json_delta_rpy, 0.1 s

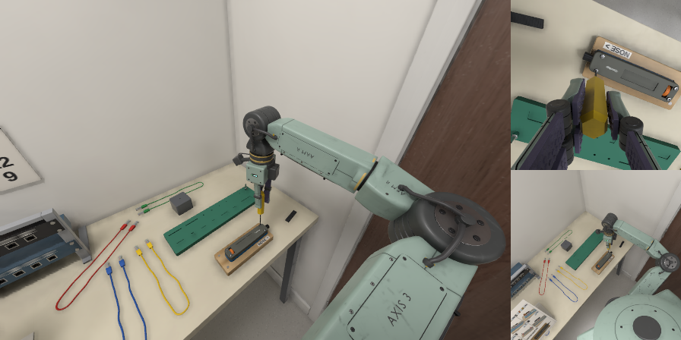R 643 -171 162, 0 0 -100, -72 69 0, 20. Base. Camera 240 -27 567, 79 -25 -57, -30 -95 0

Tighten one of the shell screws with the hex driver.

{"arm": {"rotation": {"roll": 0.0, "pitch": 0.0, "yaw": 11.9}, "grip": 0.00}}
